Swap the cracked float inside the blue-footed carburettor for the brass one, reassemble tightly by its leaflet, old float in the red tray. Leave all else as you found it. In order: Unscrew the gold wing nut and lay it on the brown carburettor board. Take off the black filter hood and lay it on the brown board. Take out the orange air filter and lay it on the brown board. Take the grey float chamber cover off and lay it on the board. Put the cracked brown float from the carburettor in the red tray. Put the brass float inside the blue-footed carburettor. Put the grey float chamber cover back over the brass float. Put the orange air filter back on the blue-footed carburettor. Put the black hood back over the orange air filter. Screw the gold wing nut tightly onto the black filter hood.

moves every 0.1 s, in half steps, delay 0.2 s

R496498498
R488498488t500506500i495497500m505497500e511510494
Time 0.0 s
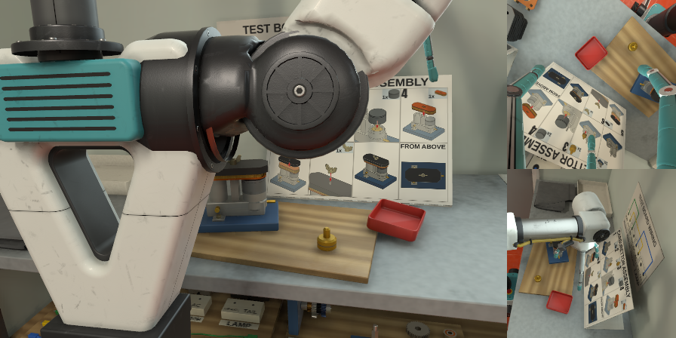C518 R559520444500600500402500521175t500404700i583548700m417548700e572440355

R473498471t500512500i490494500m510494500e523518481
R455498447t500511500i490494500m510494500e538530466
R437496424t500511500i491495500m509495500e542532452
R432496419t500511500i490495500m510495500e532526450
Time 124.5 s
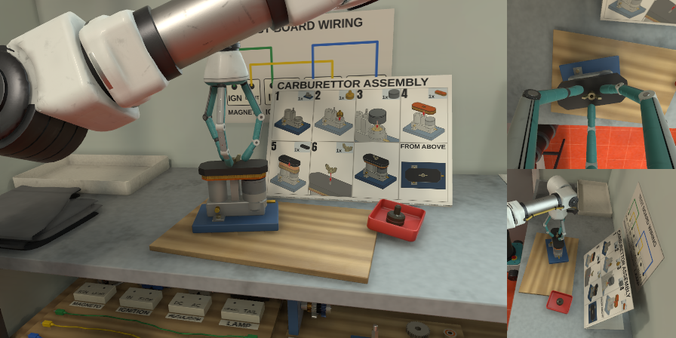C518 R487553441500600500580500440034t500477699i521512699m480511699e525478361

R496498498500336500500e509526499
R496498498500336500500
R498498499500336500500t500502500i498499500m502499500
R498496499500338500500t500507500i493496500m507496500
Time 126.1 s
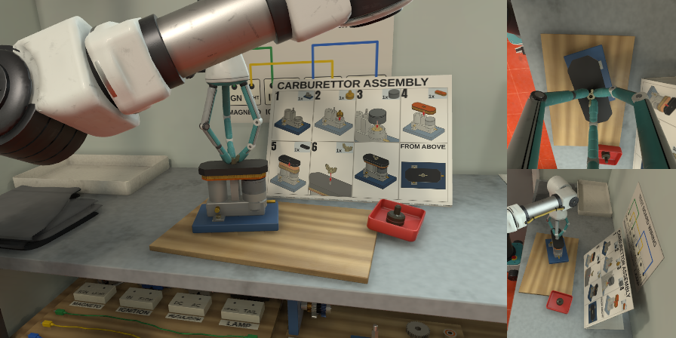C518 R487554441500600500584500555010t500488698i510505698m492509698e526482361

R494498498500664500500
R494496498500664500500t500508498i490496497m507488496
R494496498500664500500i491496497
R494496498501664498500m507487496
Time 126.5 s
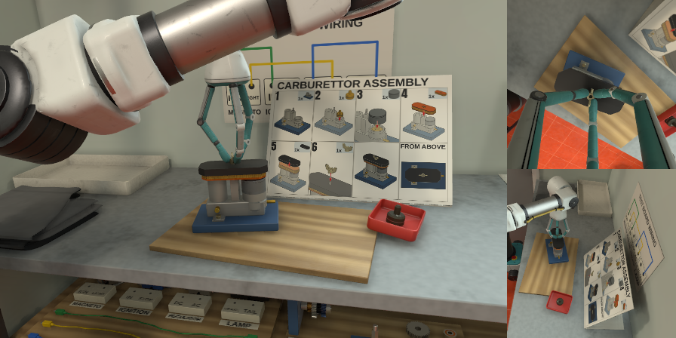C518 R487554441500600500595500469009t500488698i508506697m493508698e526480361

R496498498501664498500e494484493
R496496500501664498500
R496498500500664500500e495488496
R496498500500666500500m506486496
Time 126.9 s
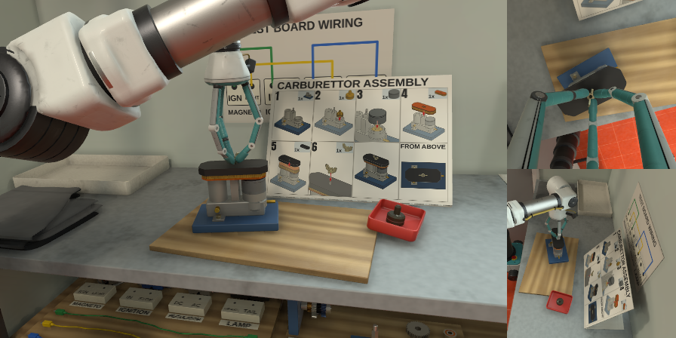C518 R487554441500600500536500407009t500488698i508506698m492507698e524476360

R497498501500666500500
R497496501501664498500e492480494
R497498501501664498500
R497498501501664498500
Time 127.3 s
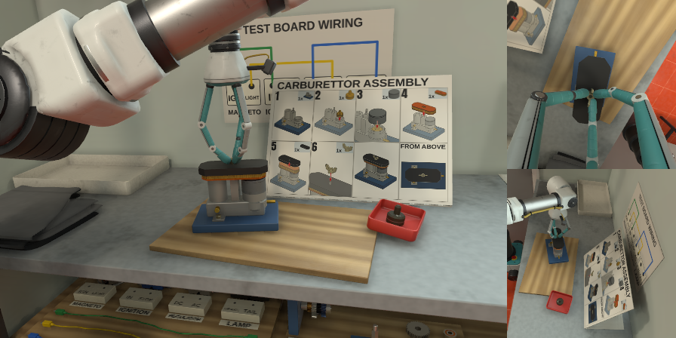C518 R487554441500600499449500414009t500488698i507506698m492507698e523473360

R499498502500664500500i493496497m507486495
R499498502500664500500
R500498500500664500500e479462493
R500498500501666498500
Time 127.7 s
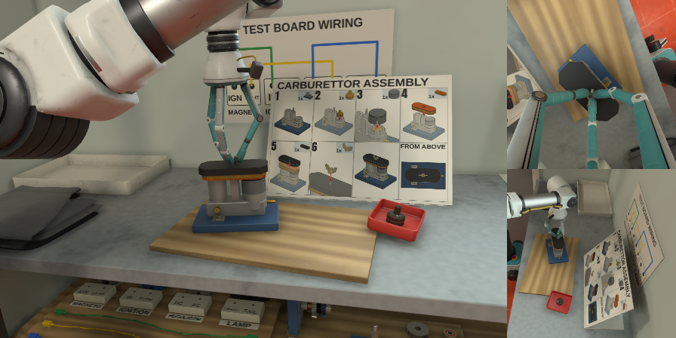C518 R486554441500600499401500486009t500488698i507506698m492507698e520468360

R501498498501658498500e476460494
R501498498501616498500t500509497i494496498
Rt500507498i495497499m506491497
Rt500502499i498499499m502496499
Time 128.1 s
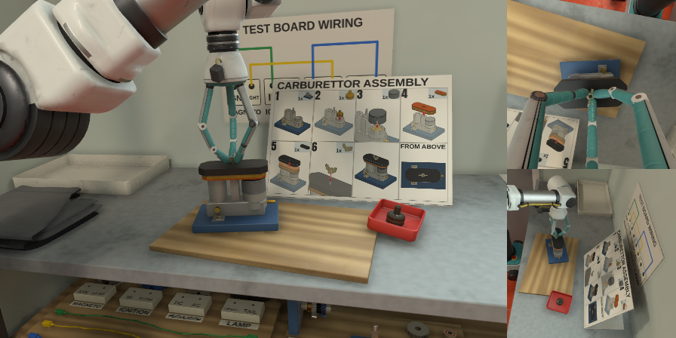C518 R486554441500600500426500567008t500488698i507506698m492506698e516460359

R501498498500510500500t500499500i500500499m499500500
Rt500498500i501500499
Rt500498500i501501500m498499500
R499498497t500497500i501501500m497499500
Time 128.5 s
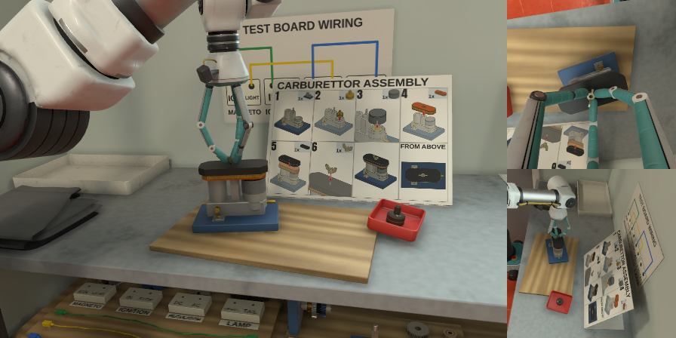C518 R487554441500600500440500580011t500487698i509507698m492509698e515458359

Rt500494500i506503500m491501500
Rt500493501i508504501m487503501
Rt500495501i507503501m486502501
Rt500497501i504502501m489501502
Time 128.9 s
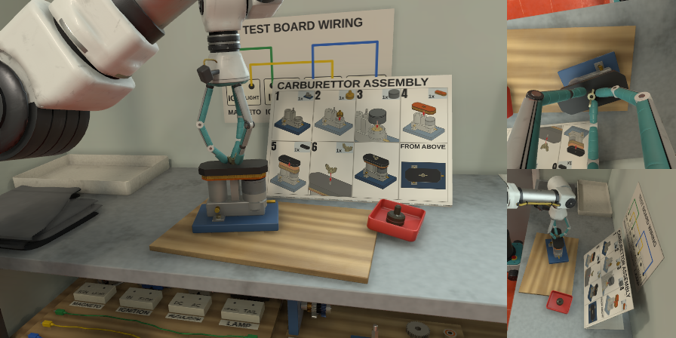C518 R487554441500600500440500580021t500481698i514509698m488511698e515458359

Ri503501501m498500501
Rm503500500
Rt500499500m504499500
hold
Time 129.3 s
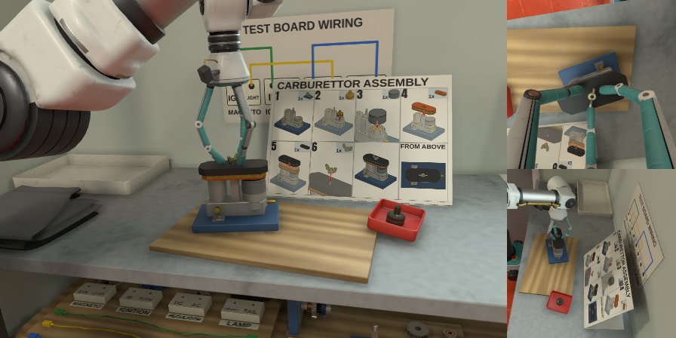C518 R487554441500600500440500580035t500477699i520512699m477512700e515458359

hold
R496496498500452500500
R496496498500406500500
R498498499500368500500
R498498499500352500500e533556499
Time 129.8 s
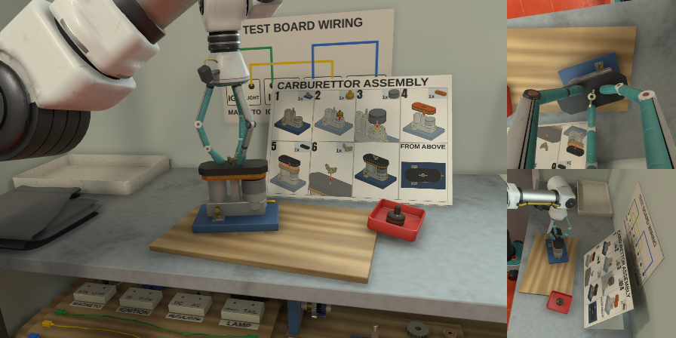C518 R487554441500600500436500577034t500477699i520512699m480512700e515458359

R498498499500346500500
R498496499500346500500
R496498498500346500500
R496496498501344498500
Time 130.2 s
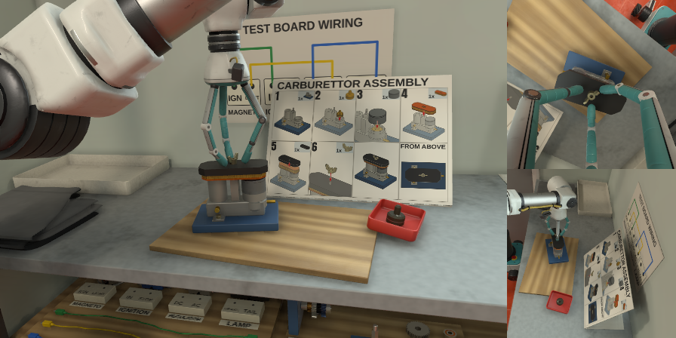C518 R487554441500600500401500512034t500477699i520512699m480512700e519465359

R496498498500344500500e522544500
R499496497500344500500
R499498497500344500500
R498498499500344500500
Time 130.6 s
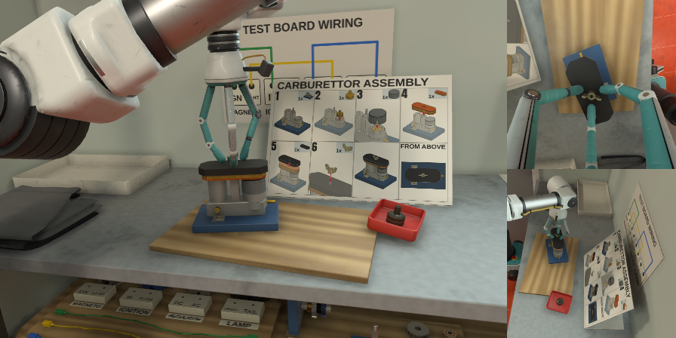C518 R487554441500600500419500442034t500477699i520512699m480512700e522471360

R496498498500344500500
R496498498500344500500
R496498498500344500500e513532499
R496496498500344500500
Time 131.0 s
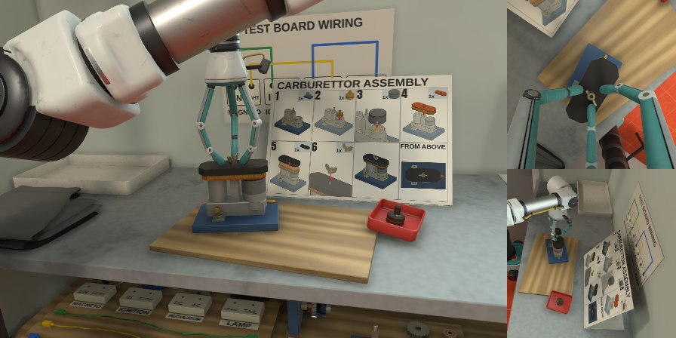C518 R487554441500600500502500400034t500477699i520512699m480512700e524475360

R498496499500344500500
R498498499500344500500
R498498499500344500500
R496498498500344500500e510528498
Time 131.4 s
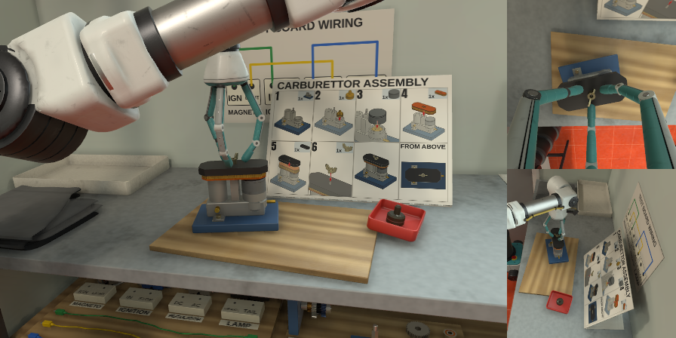C518 R487554441500600500577499436034t500477699i520512699m480512700e525478361

R496496498500344500500
R496498498500344500500
R498498499500344500500
R498496499500344500500t500502500i498498500m503499500
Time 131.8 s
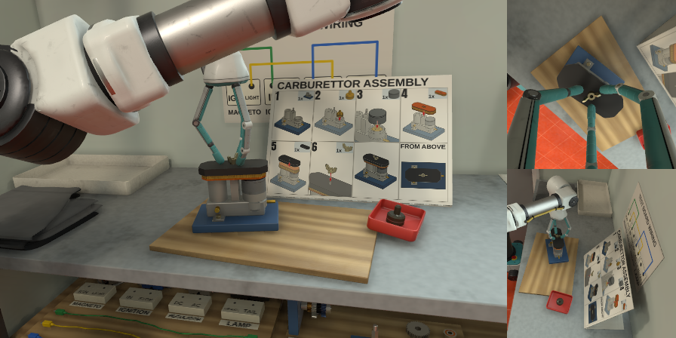C518 R487554441500600500599500516034t500477699i520512699m480512700e526481361

R499498497500344500500t500508500i493496500m508496500
R499498497498352499500t500512500i490494500m511494500e506520500
R496498498500392500500t500501500i498499500m501499500
R497496501500438500500t500502498i498499498m502498498
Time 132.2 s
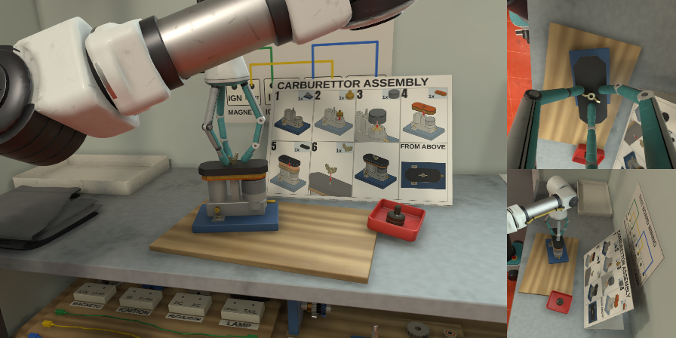C518 R487554441500600500553500585027t500480700i517510700m483510700e527483361

Rt500505497i494496496m506496496
R496496498500500500500t500514497i485492495m515491495
R497498497500548500500t500509498i490494497m511494497
R496498498500598500500t500505499i493496498m507497498
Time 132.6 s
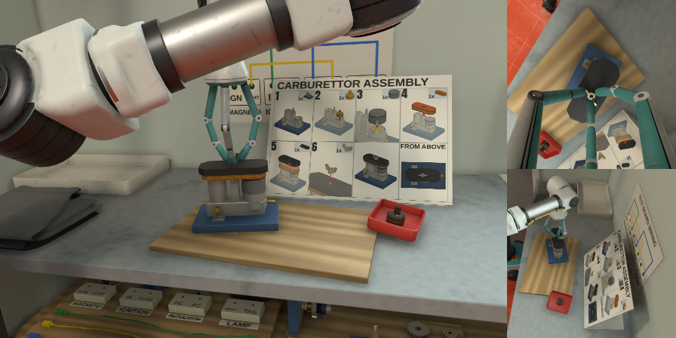C518 R487554441500600500509500600014t500485698i511506698m489506698e527484362

R494498498500634500500t500506498i491494497m508496497
R494498498500652500500t500507498i489493497m509494497e500498496
R496498498500660500500t500508498i488492496m511493496
R496498498500662500500
